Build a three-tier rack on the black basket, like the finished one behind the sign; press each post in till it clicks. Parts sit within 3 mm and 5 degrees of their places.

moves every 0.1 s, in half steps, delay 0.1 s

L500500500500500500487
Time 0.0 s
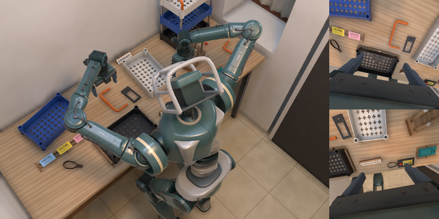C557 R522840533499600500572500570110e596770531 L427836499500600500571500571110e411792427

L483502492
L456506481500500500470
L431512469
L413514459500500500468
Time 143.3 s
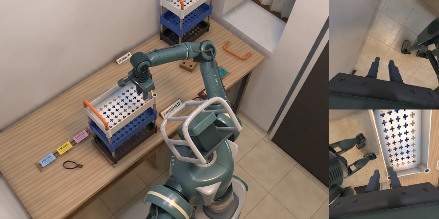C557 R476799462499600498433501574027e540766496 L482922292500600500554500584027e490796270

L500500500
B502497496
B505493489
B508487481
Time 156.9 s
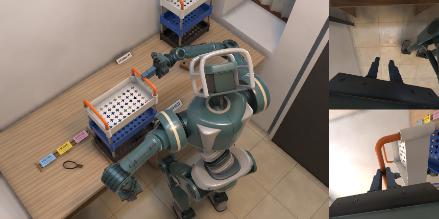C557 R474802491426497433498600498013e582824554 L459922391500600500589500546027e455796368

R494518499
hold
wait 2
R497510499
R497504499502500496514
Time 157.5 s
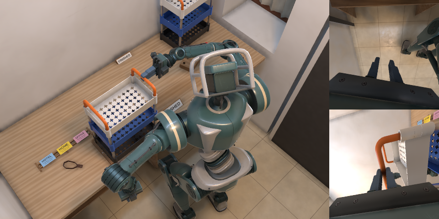C557 R474802491426497433498600498013e581825554 L459922391500600500589500546027e455796368

R497502499
hold
hold
R504498502
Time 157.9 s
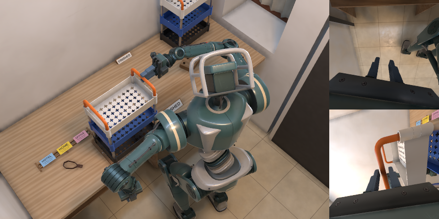C557 R474802491426499433499600499027e581823554 L459922391500600500589500546027e455796368

R523498521
R544494541
R559480557e567504513
R565466562
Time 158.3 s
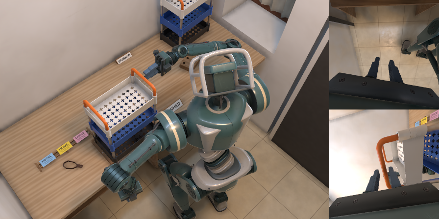C557 R480801497426499433500600499027e591824556 L459922391500600500589500546027e455796368

R556460552e549502506
R540468536e530506502
R519482518e512508499
Re502506499
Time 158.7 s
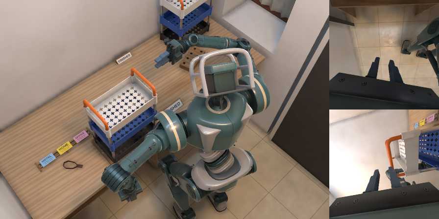C557 R491794507426499433499600499027e599825557 L459922391500600500589500546027e455795368

hold
hold
hold
hold
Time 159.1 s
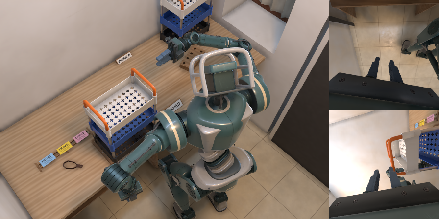C557 R491793507426499433500600499027e599825557 L459922391500600500589500546027e455796368

hold
hold
hold
hold
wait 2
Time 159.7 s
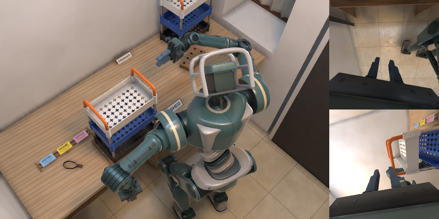C557 R491793507426499433499600499027e599825557 L459922391500600500589500546027e455796368

hold
hold
hold
hold
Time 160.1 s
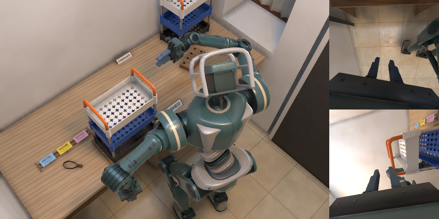C557 R491793507426499433499600499027e598825557 L459922391500600500589500546027e455796368

hold
hold
hold
hold
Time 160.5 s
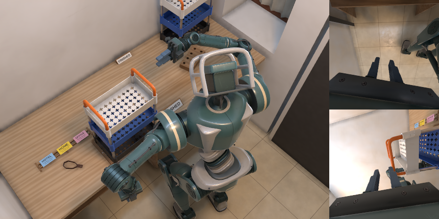C557 R491793507426499433499600499027e598825557 L459922391500600500589500546027e455796368

done
